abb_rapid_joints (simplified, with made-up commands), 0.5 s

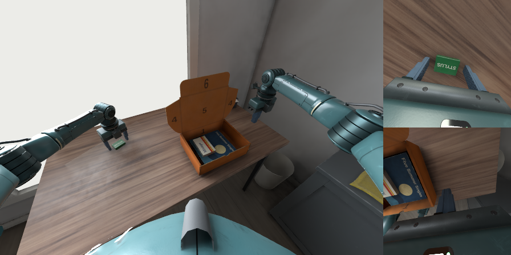R joints 80 28 -75 46 77 -89 -11, 629 -285 138, 3 1 -100, 47 -88 0, 0. L joints 61 42 -66 59 62 -80 68, 569 395 20, 6 12 -99, 80 -61 -3, 83. Torso joints 313. Base. Camera 113 2 547, 74 2 -67, 3 -100 0
T_ROB_R: MoveAbsJ [80.1,27.9,-75.1,46.3,76.8,-89.3,-10.8], v10, fine, tool0;
T_ROB_R: g_MoveTo 0.0;
T_ROB_L: MoveAbsJ [60.5,41.9,-66.0,59.0,62.0,-80.4,67.8], v10, fine, tool0;
T_ROB_L: g_MoveTo 82.6;
Set_torso [312.6];
Set_base [0.0,0.0,0.0];

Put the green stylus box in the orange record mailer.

T_ROB_L: MoveAbsJ [60.2,41.6,-66.0,58.4,61.8,-79.8,67.6], v10, fine, tool0;
Set_base [0.0,-0.1,0.0];
